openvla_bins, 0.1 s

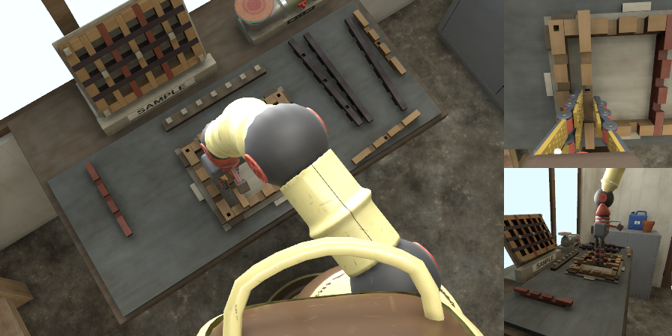R -59 21 1448, 1 28 96, 84 -52 15, 15. Camera 1479, -1 -28 -96

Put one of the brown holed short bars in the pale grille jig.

128 129 131 128 128 128 0
